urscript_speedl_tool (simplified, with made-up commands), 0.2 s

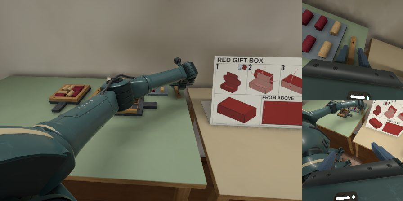R 358 33 -67, -38 62 69, 83 -10 55, 110. L 138 361 682, -4 68 73, 100 -1 7, 32. Base. Head 34 34. Camera 1248, 0 56 83, 100 0 0

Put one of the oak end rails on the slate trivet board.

right: speedl(in_tool([0.000, 0.000, 0.000, 0.00, 0.00, 0.00]), a=5)
right: rq_move(0)
left: speedl(in_tool([-0.034, 0.002, 0.031, 0.00, 0.00, 0.00]), a=5)
left: rq_move(180)
set_base([0.000, 0.000, 0.00])
set_head([0.00, 0.00])
